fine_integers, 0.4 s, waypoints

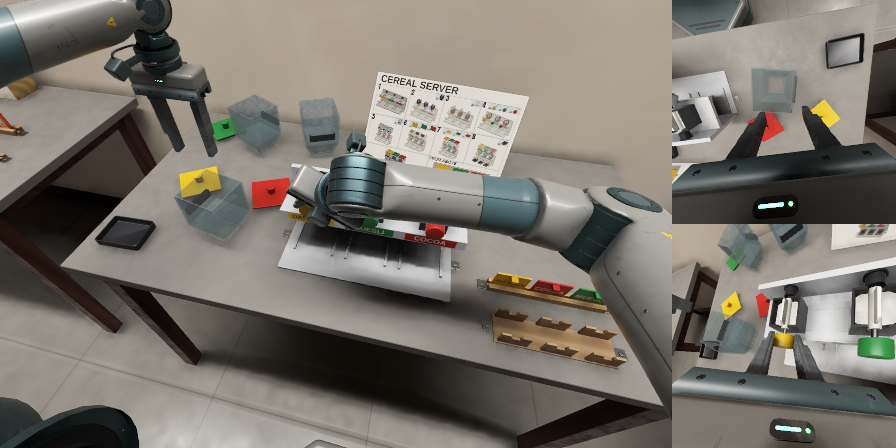R 569 189 166, 49 45 -75, 2 -86 -51, 34. L 620 451 233, 0 0 -100, -1 100 0, 66. Base. Camera 133 22 639, 64 16 -75, 24 -97 0
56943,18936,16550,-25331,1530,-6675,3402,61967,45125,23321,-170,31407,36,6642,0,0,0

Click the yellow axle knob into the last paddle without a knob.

56978,18909,16540,-25340,1528,-6673,5202,61970,45121,23332,-174,31408,42,6642,-16,-2,0
